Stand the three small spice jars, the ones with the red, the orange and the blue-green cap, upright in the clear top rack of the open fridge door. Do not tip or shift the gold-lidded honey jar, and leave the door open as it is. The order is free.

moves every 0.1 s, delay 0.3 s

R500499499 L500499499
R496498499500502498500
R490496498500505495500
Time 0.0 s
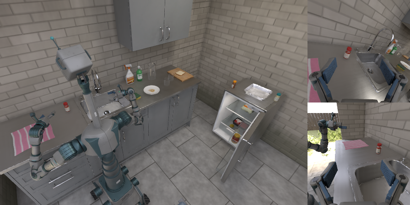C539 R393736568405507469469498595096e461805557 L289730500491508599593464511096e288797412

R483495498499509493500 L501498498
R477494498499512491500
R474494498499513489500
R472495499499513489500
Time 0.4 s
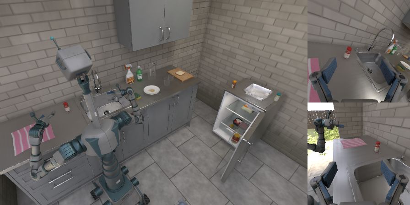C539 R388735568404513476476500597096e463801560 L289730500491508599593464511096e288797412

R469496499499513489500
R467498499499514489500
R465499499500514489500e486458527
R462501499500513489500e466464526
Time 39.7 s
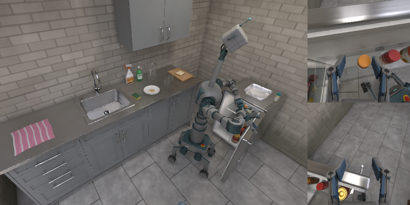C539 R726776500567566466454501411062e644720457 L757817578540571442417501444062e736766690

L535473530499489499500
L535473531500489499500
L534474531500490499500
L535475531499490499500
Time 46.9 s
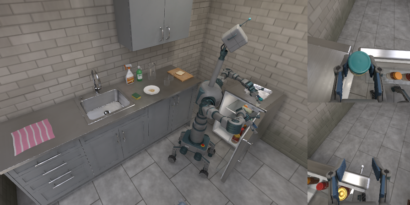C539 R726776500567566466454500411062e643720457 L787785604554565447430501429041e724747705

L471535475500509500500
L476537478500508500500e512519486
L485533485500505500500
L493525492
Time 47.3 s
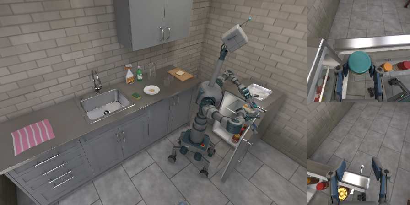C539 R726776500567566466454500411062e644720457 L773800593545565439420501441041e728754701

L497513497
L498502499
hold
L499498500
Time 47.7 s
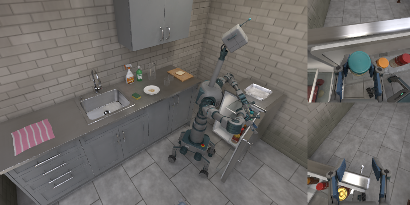C539 R726776500567566466454500411062e644720457 L768814587541565436416500446041e731760698

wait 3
L499498500
hold
hold
L500512499
L501526498501500500500
L500538497
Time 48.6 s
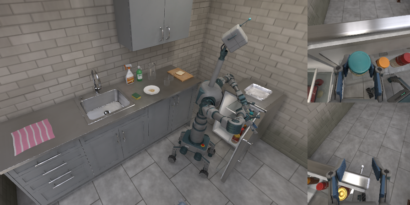C539 R726776500567566466454500411062e644720457 L768814587541565436416500446041e731760698

L500542498
L499537499500500500500
L498527500
L498518500
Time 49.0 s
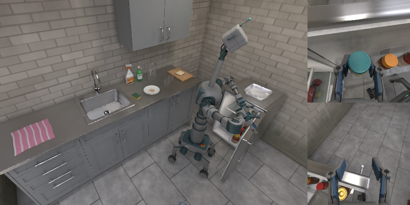C539 R726776500567566466454500411062e644720457 L769830586541566437416500446041e731768694

L498513500
L498506500
L499500500
hold
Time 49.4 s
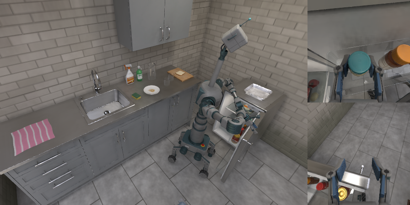C539 R726776500567566466454500411062e644720457 L769840586541566437416500446041e731774692

hold
L499499500501500500521
hold
L499499500
hold
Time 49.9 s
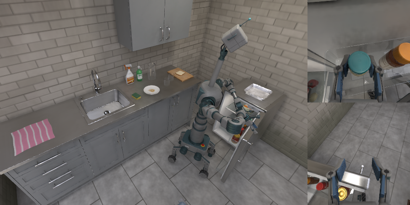C539 R726776500567566466454500411062e644720457 L769841586541566436416500446041e731774692

L499498500
hold
L498491501
L496480503
L495467506
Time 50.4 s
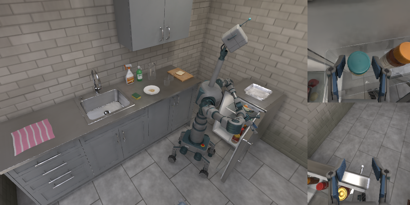C539 R726776500567566466454500411062e644720457 L769841586541566437416500446062e731774692

L494457508
L494451507499499500500
L494450506500497501500
L496449504501496501500
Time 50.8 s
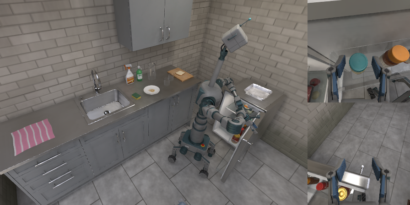C539 R726776500567566466454500411062e644720457 L768831588541566437416500446062e730766697

L497448502501494501500
L498448501501493501500
L498450501501493501500
L498455500501494500500
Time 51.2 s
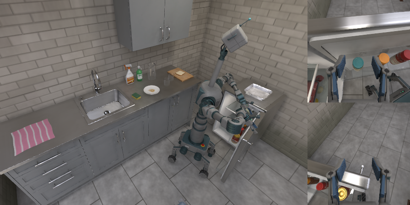C539 R726776500567566466454500411062e644720457 L766809591544567440419500441062e728757701

L499464500501495500500
L499477500
L499489499500499500500
hold
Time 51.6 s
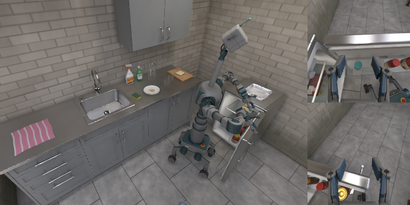C539 R726776500567566466454500411062e644720457 L765789591549568445425500434062e730753700

hold
hold
hold
hold
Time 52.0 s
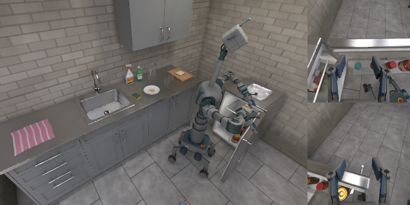C539 R726776500567566466454500411062e644720457 L766786591549568446426500432062e730753700

hold
hold
hold
hold
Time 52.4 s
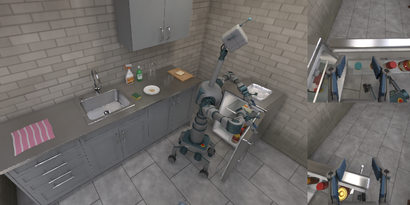C539 R726776500567566466454500411062e644720457 L766786591549568446426500432062e730753700

hold
hold
hold
hold
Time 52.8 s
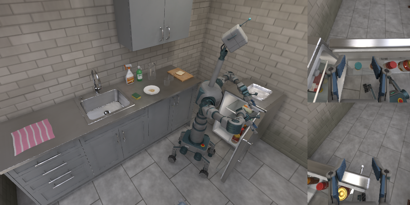C539 R726776500567566466454500411062e644720457 L766786591549568446426500433062e730753700

done
